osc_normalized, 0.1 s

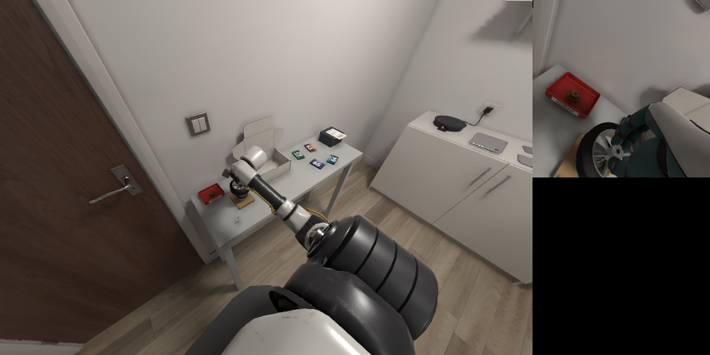R 500 -400 126, 0 1 -100, 98 -20 0, 11, tips 15 34 124, 24 61 125, 6 60 125, -10 43 56, -22 42 51. Base. Head -48 45. Camera 50 -67 708, 47 -53 -71, -75 -67 1

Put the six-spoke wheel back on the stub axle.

[0.002, 0.001, -0.003, 0.000, 0.000, 0.000, 1.00, 0.000, 0.000, 0.000, 0.000, 0.000, 0.000, 0.000, 0.000, 0.000, 0.000, 0.000, 0.000, 0.000, 0.000, 0.000, 0.000, 0.000, 0.000, 0.000, 0.000]
